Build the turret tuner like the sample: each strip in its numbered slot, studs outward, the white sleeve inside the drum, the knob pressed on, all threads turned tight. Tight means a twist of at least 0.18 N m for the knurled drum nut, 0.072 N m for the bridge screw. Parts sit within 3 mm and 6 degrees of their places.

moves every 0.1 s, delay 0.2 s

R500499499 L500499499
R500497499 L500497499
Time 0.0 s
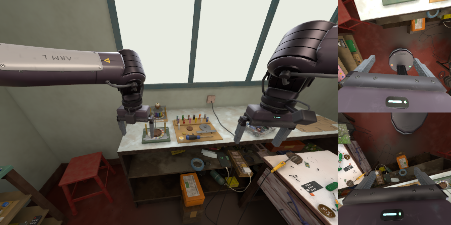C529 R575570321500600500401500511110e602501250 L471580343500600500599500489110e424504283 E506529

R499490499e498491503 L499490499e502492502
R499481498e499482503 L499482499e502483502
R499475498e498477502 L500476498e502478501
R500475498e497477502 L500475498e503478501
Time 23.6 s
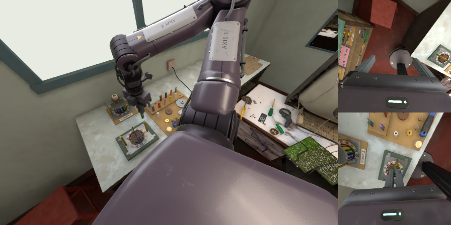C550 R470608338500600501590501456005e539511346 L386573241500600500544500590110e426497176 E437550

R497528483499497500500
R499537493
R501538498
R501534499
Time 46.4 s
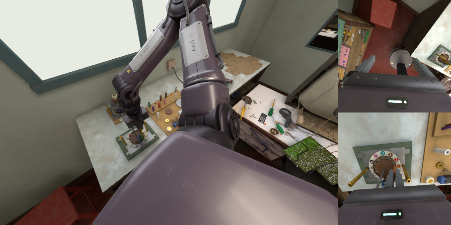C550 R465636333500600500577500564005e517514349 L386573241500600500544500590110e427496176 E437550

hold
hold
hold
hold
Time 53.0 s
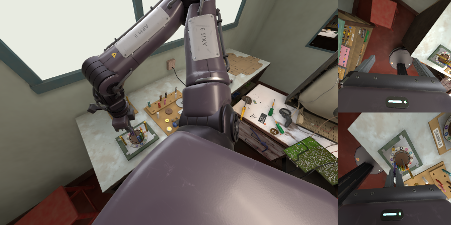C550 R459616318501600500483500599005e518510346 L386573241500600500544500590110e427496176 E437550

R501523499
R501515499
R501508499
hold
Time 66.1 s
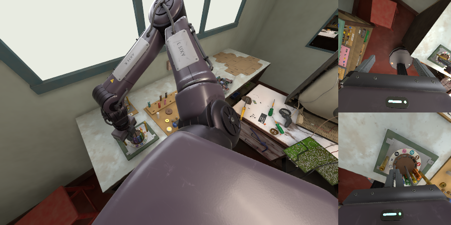C550 R455636318500600500534500594005e505521349 L386573240500600500544500590110e427497175 E437550

hold
R501500499500500500510
R501500499500500500508
hold
hold
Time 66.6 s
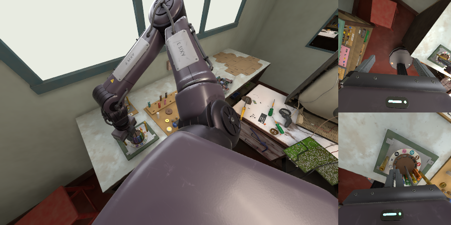C550 R455637318500600500534500594005e505521349 L386573240500600500544500590110e427497176 E437550

R500496500
R501490500
R501479499
R501465499
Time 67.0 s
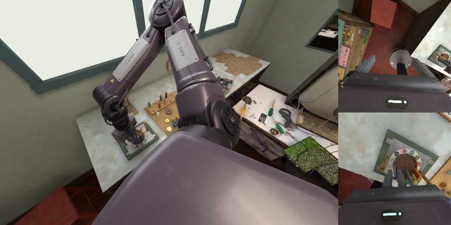C550 R455636318500600500534500594013e505521349 L386573240500600500544500590110e427497176 E437550

R504458503500499500500
R509459510500497500500e530490499
R516469522500494500509e536499503
R525485536500491500500e541509506
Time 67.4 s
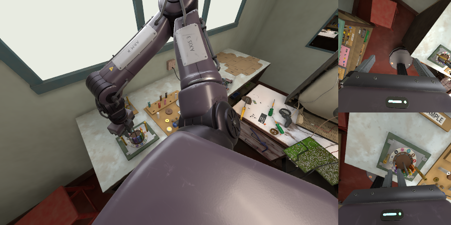C550 R456623319499600500534500594013e513515348 L386573240500600500544500590110e427497176 E437550

R532500546500488499500e544519509
R536507551500485499500e544521506
R537510553501483500500e543519501
R537510552501482500500e539521499
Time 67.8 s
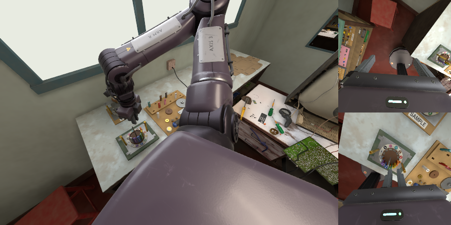C550 R463615331499600500524501597013e533519351 L386573241500600500544500590110e427497176 E437550

R538510551501481500500e534519496
R538511552501481499500e522498491
R538511553501481499500e510483489
R538509554501482500500e505482490
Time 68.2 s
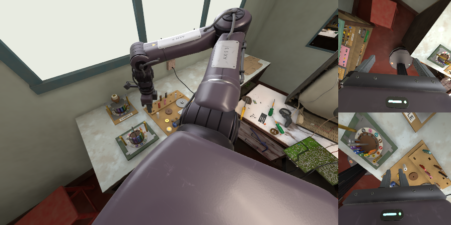C550 R478619353499600499498501600022e551528351 L386573240500600500544500590110e426497175 E437550

R538509553501482500500e502491495
R538509552502481500500e498496499
R537510551501481500500
R537510551501482500500
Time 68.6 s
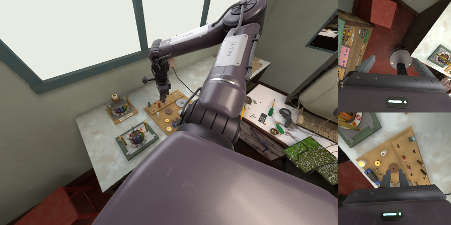C550 R496624380500600499467501594022e555522347 L386573240500600500544500590110e426497176 E437550

R532511545501484500500
R525512535501487500500
R517512522501491500500
R509509510501495500500
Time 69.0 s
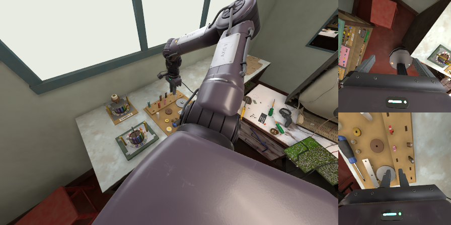C550 R510629400500600499446501584022e551523348 L386573240500600500544500590110e426497175 E437550

R503505502
R501501499
hold
hold
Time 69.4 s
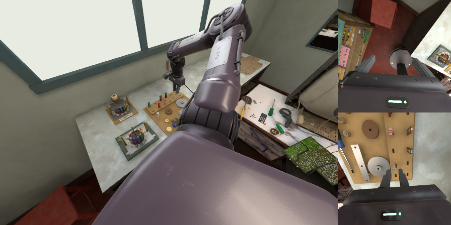C550 R516634408500600500436500577022e549526350 L386573240500600500544500590110e426497175 E437550

hold
hold
hold
R500499497
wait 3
